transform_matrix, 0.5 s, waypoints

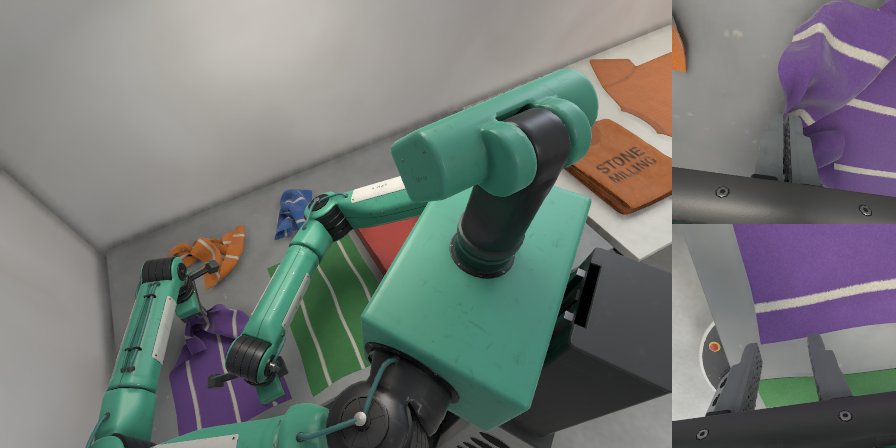R 345 248 66, 1 0 -100, 84 -54 1, 38. L 622 206 76, 0 0 -100, -84 55 0, 3. Base. Camera 51 301 957, 37 -46 -80, -85 -53 -9
right matrix: 0.540 0.842 0.009 0.345 0.842 -0.540 0.003 0.248 0.007 0.006 -1.000 0.066; gripper: 0.038
left matrix: -0.548 -0.836 -0.001 0.622 -0.836 0.548 -0.002 0.206 0.002 -0.001 -1.000 0.076; gripper: 0.003
base: 0.000 0.000 0.000

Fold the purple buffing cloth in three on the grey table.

right matrix: 0.540 0.842 0.009 0.345 0.842 -0.540 0.003 0.248 0.008 0.006 -1.000 0.066
left matrix: -0.548 -0.837 0.005 0.670 -0.837 0.548 -0.001 0.175 -0.002 -0.005 -1.000 0.050
